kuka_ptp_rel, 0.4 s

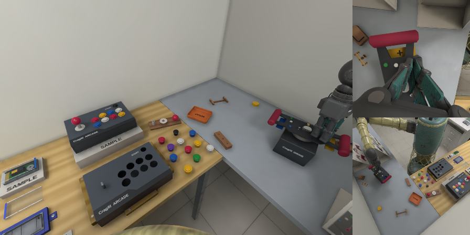R joints 122 57 63 107 106 92 2, 686 -342 153, -8 -9 -99, -69 72 0, 7. Torso joints 517. Base. Camera 130 28 574, 71 26 -65, 34 -94 0

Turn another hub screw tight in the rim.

PTP_REL {A1 1.50, A2 -0.02, A3 -2.15, A4 -0.34, A5 4.95, A6 -2.95, A7 40.62}
GRIP(4.3)
